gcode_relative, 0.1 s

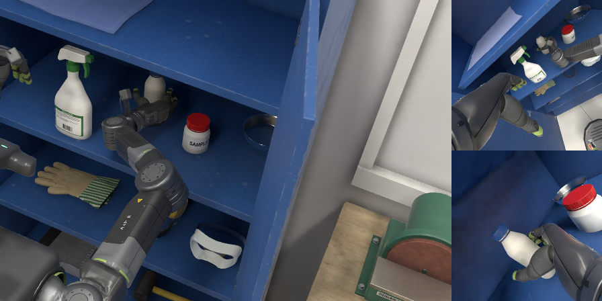R 751 3 87, 86 49 -12, 50 -87 0, 82, tips 15 -2 124, 21 96 127, 4 95 125, -12 96 122, -27 97 106. L 334 160 281, 0 0 -100, -100 0 0, 96, tips 15 12 123, 21 -106 124, 4 -106 125, -13 -107 122, -28 -104 102. Camera -614 -611 1174, 74 20 -64, 38 -91 15

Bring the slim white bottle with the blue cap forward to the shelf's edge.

T1 G91 G1 X0.0 Y0.0 Z0.0 A0.0 B0.0 C0.0 S76.2
T1 M100 (thumb) 0.0 2.7 0.0
T1 M100 (middle) 0.0 -2.6 0.0
T1 M100 (ring) 0.0 -2.6 0.0
T1 M100 (little) 0.0 -1.7 0.5
